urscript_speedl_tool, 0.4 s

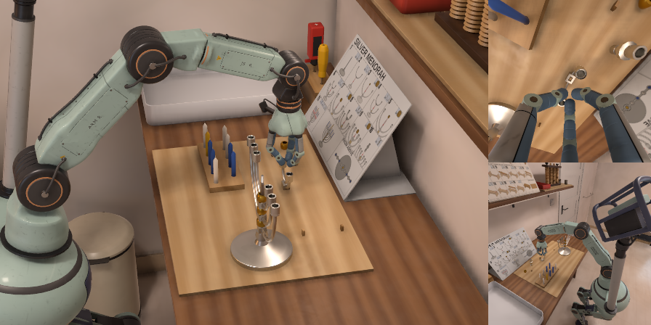R 104 1104 1719, 0 100 0, 98 0 19, 8, tips 0 -12 147, 10 6 146, -10 6 146. Base. Camera 1201, 0 54 84, 100 0 0

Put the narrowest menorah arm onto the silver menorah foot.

speedl(in_tool([0.006, 0.013, 0.031, 0.00, 0.00, 0.00]), a=5)
rq_move(165)
set_thumb([0.000, -0.025, 0.000])
set_index([0.019, 0.011, 0.000])
set_middle([-0.018, 0.010, 0.000])
set_base([0.000, 0.000, 0.000])
